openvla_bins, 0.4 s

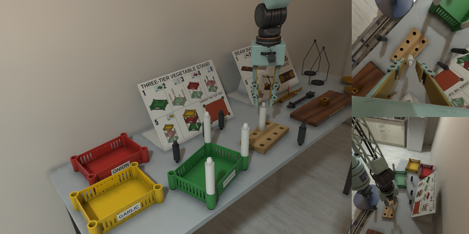R 363 -69 1142, 9 87 48, -97 -3 23, 42. Base. Camera 683, -9 -87 -48

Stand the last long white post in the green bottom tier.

128 128 128 128 128 128 2 128 128 128
